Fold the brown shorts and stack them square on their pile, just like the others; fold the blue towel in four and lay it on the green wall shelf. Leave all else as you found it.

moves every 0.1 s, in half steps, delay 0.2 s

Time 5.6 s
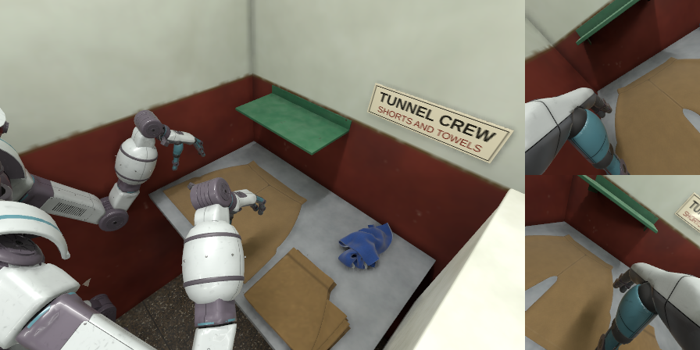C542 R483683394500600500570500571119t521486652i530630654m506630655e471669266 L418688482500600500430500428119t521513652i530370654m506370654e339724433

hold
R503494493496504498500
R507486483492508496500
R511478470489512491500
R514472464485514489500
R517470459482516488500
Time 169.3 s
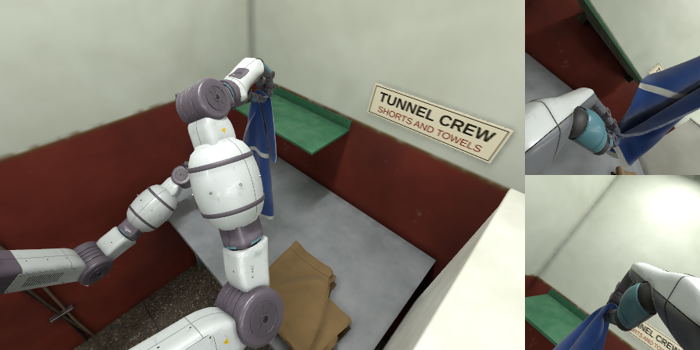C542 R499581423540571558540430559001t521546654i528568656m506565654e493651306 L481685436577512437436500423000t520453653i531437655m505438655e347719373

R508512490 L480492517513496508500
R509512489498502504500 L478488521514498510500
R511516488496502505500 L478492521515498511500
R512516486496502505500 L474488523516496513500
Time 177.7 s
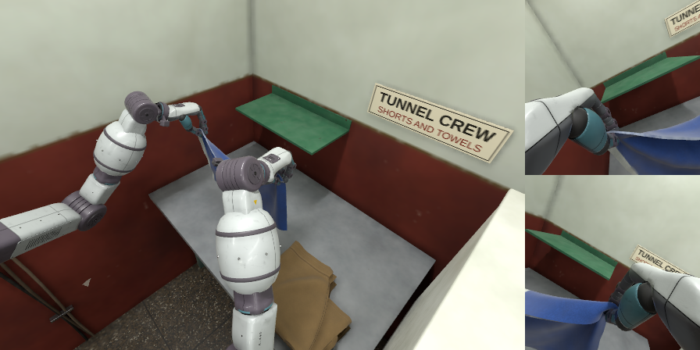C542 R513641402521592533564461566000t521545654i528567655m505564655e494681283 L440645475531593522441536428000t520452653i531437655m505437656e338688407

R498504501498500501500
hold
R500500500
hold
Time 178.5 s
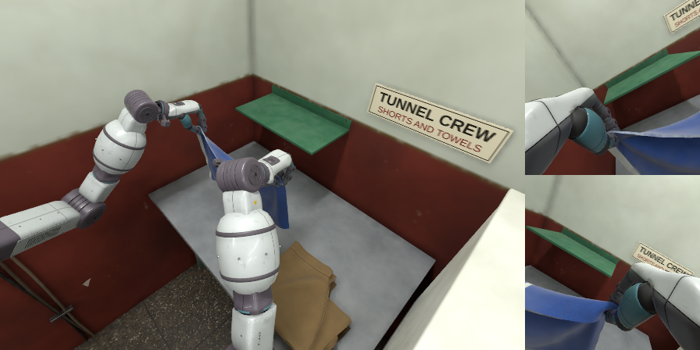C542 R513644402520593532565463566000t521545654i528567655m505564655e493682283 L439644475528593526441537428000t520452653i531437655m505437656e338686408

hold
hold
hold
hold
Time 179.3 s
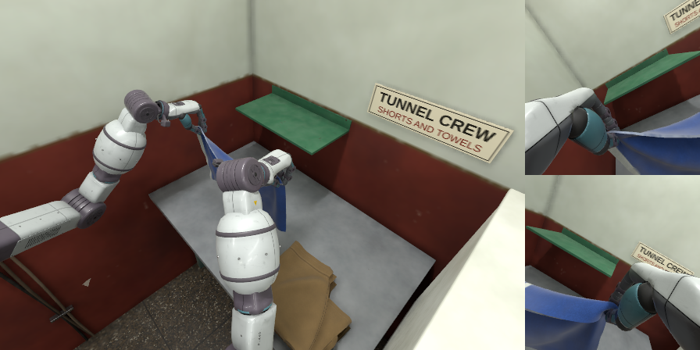C542 R513644402520593532565463566000t521545654i528567655m505564655e493682283 L439644475528593526441537428000t520452653i531437655m505437656e338686408

hold
hold
R501508504 L502504506
R501516509 L504508512
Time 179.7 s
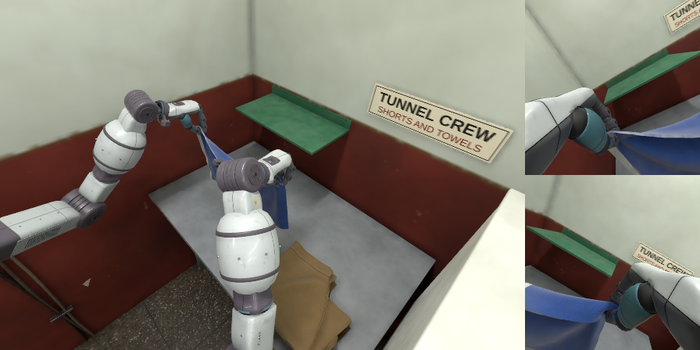C542 R513644402520593532565463566000t521545654i528567655m505564655e493682283 L439644475528593526441537428000t520452653i531437655m505437656e338686408

R505524514500502500500 L506512515501498502500
R506526515 L505512518501496502500
R504528517 L507514520501496502500
R505528518502502499500 L505516521
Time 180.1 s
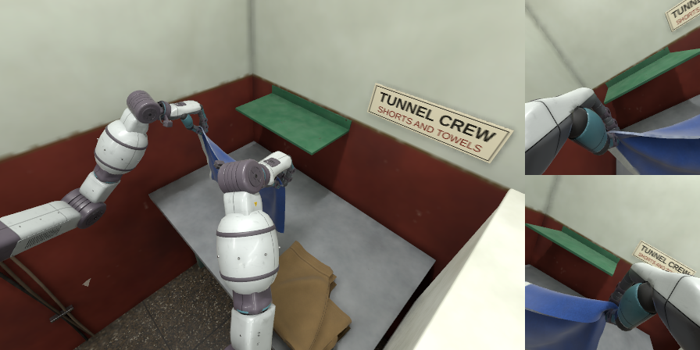C542 R514647404520593532566463566000t521545654i528567655m505564655e492683283 L440645478527593526441537428000t520452653i531437655m505437656e338686408

R507532520 L506516523503496500500
R507536520500502500500 L506518525
R507536520500502500500 L507518524501496502500
R507536520 L506518525501496502500
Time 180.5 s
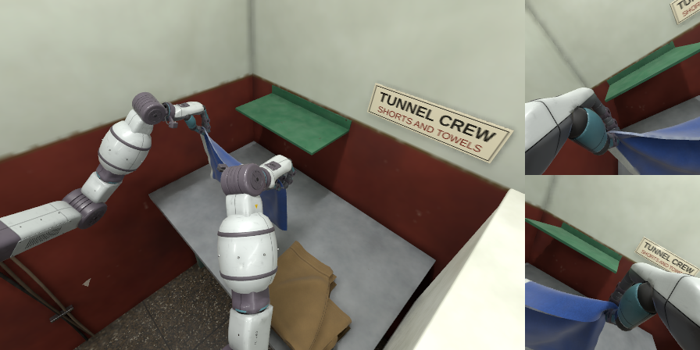C542 R515654408521592532566463565000t521545654i528567655m505564655e490686284 L441649482526593528443537427000t520452653i531437655m505437656e339686408

R505536521500502500500 L507518524501494502500
R505534521e494508502 L507518524
R507534520502502499500e496508501 L506516523503496500500
R507532517502502499500 L506516523503496500500
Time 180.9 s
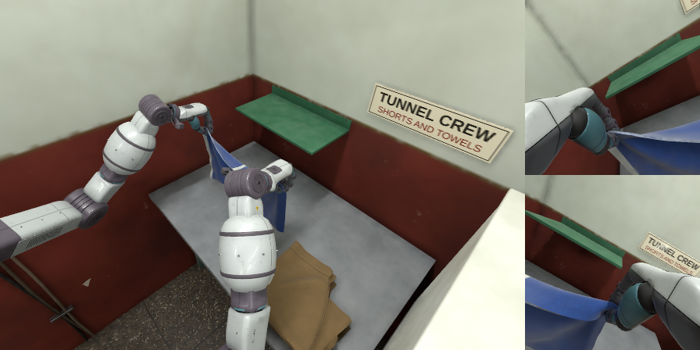C542 R516661413521593531567463564000t521545654i528567655m505564655e488688284 L442652488524593528445537425000t520452653i531437655m505437656e340686407

R504530517 L507516520501496502500
R504526517500502500500 L505512518501496502500
R505524514 L504512517
R502520510 L504510512
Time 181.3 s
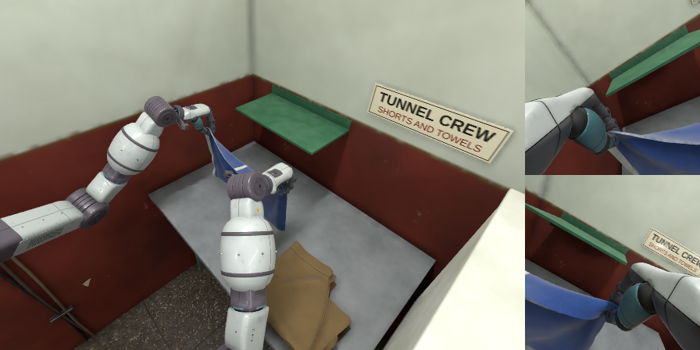C542 R517668417522592532568463563000t521545654i528567655m505564655e487690285 L444656492522593530447537424000t520452653i531437655m505437656e341686407

R502510506 L502506506
hold
hold
hold
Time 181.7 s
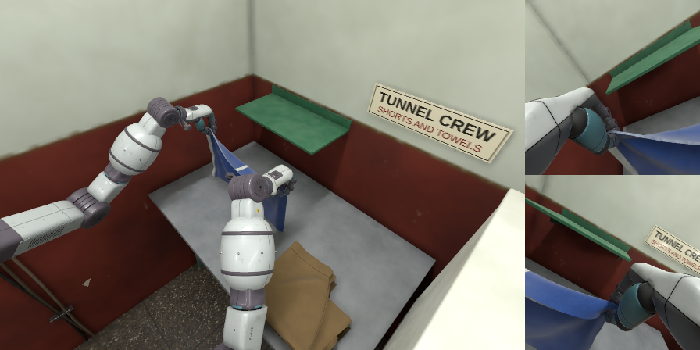C542 R518671419522593531568463563000t521545654i528567655m505564655e485691286 L444657495522593530447537424000t520452653i531437655m505437656e342686407

hold
hold
hold
hold
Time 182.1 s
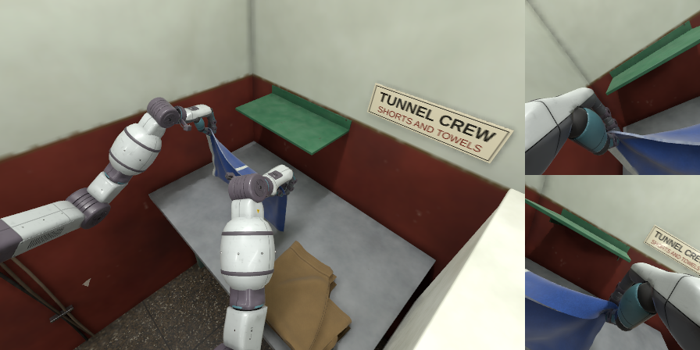C542 R518671419522592531568463563000t521545654i528567655m505564655e485691286 L444657495522593530447537424000t520452653i531437655m505437656e342686407

hold
hold
hold
hold
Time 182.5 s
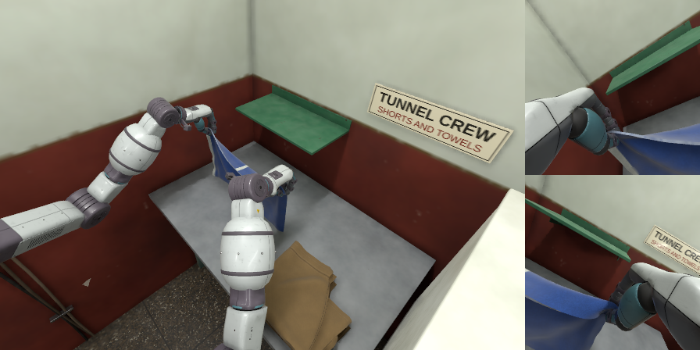C542 R518671419522592531568463563000t521545654i528567655m505564655e485691286 L444657495522593530447537424000t520452653i531437655m505437656e342686407

hold
hold
hold
hold
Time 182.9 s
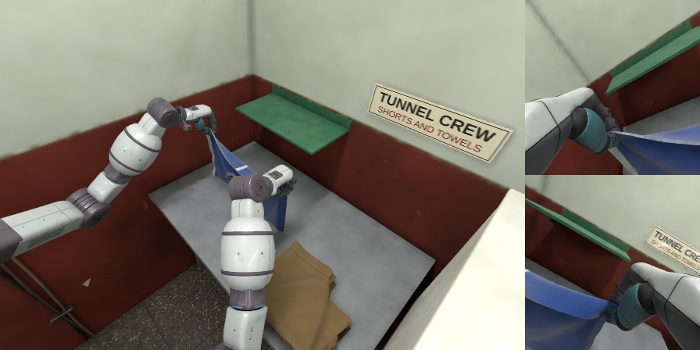C542 R518671419522592531568463563000t521545654i528567655m505564655e485691286 L444657495522593530447537424000t520452653i531437655m505437656e342686407

hold
hold
hold
hold
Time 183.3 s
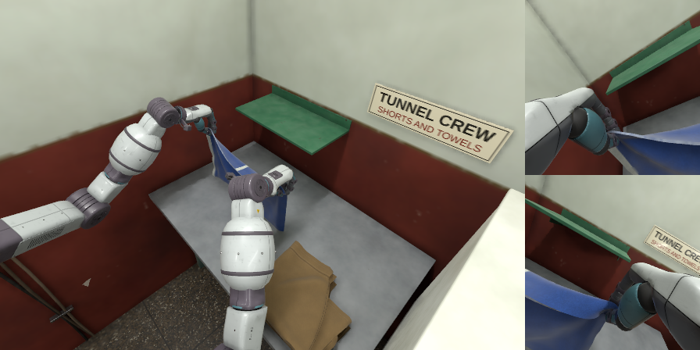C542 R518671419522592531568463563000t521545654i528567655m505564655e485691286 L444657495522593530447537424000t520452653i531437655m505437656e342686407

hold
R497508495 L495506496
R490514490 L490514490
R488518486500502500500 L485522486501498502500
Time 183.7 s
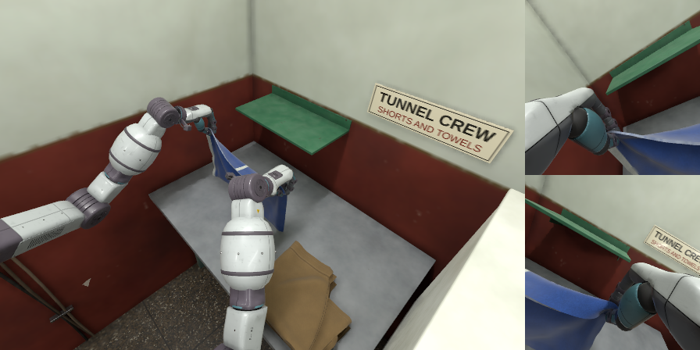C542 R518671418522592531568463563000t521545654i528567655m505564655e485691286 L444657494522593530447537424000t520452653i531437655m505437656e342686407

R485516486 L484522484
R484522484 L483524483
R484524484 L482526481
R483526483 L479526481
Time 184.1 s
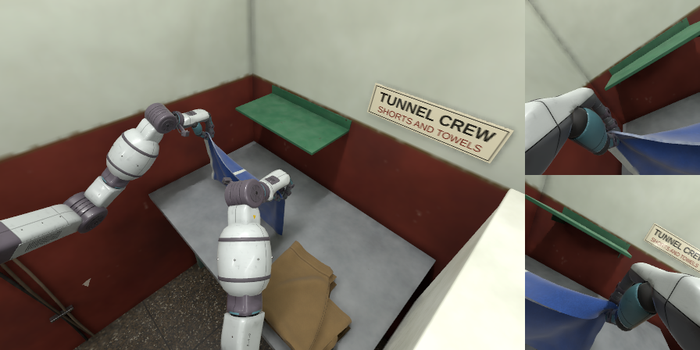C542 R515675416522592531569463562000t521545654i528567655m505564655e484694283 L441662492521593531448538424000t520452653i531437655m505437656e339689406

R482528481 L478530479
R481528479500502500500 L478532479
R481530479e494518475 L477532477
R478530479 L476536476500498500500
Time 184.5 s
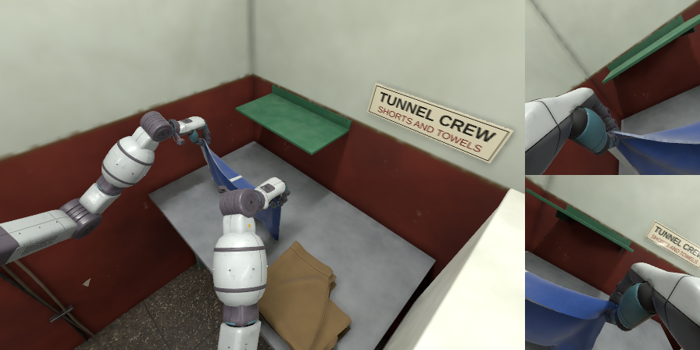C542 R512680412522592531569462562000t521545654i528567655m505564655e483699279 L437668487521593531448538424000t520452653i531437655m505437656e333694403

R479530478 L476536476
R477532477 L477538474
R479532478498502501500 L474536474
R477534477 L474538474
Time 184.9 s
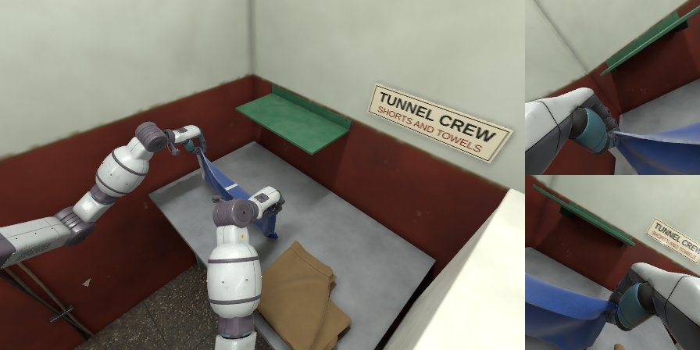C542 R508687407522592531569462561000t521545654i528567655m505564655e481703273 L432675482521592532448538423000t520452653i531437655m505437656e327700398

R478534476 L474538474
R477532477 L474540474498498501500
R478532476500502500500 L473538472
R478532476 L474538474
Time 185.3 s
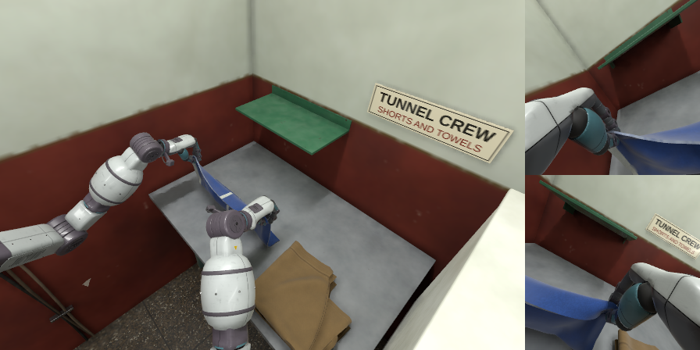C542 R503694402522593531570463561000t521545654i528567655m505564655e478708268 L427683477521592532448538423000t520452653i531437655m505437656e319706393

R477534477e491518470 L474538474
R478532479e492516471 L474536474
R479532478500502500500e488516472 L474536474
R479532478 L476536476
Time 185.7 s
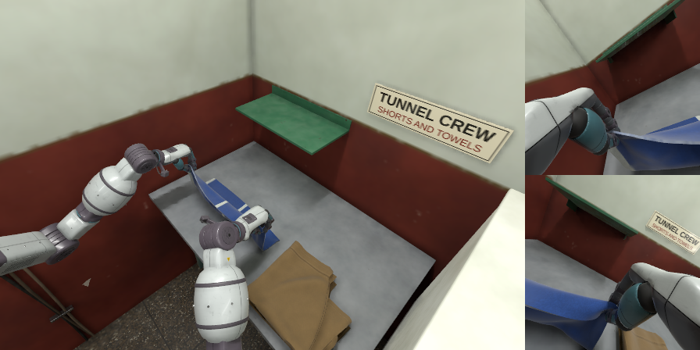C542 R498700398523592531570462560000t521545654i528567655m505564655e475712262 L421691471521593532449538423000t520452653i531437655m505437656e312711387

R479530478 L477534477500498500500
R481530479 L479534478
R482528481 L479532478
R483526483 L481530479
